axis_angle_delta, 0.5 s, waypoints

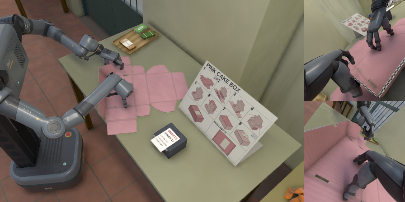R 607 -31 15, 3 3 -100, 6 100 3, 96, tips 16 -11 122, 29 102 125, 6 104 123, -18 103 121. L 566 168 51, 27 -9 -96, -91 30 -29, 32, tips 17 -13 109, 27 -79 110, 6 -44 75, -13 -40 66. Base. Camera 655 -960 1107, 7 63 -77, 99 -10 0

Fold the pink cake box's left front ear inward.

right position: -0.6 -0.3 -2.4; rotation: -0.65 0.67 0.37 2.8; gripper: 9.4; thumb: 0.1 0.3 0.1; index: 0.0 0.0 0.1; middle: 0.0 -0.1 0.2; ring: 0.0 0.0 0.0
left position: -0.4 -6.0 -1.0; rotation: 0.24 0.85 0.46 8.7; gripper: 3.1; thumb: 0.0 -0.1 0.0; index: 0.0 0.0 0.0; middle: 0.0 0.0 0.0; ring: 0.0 0.0 0.0
base: 0.0 0.0 0.0
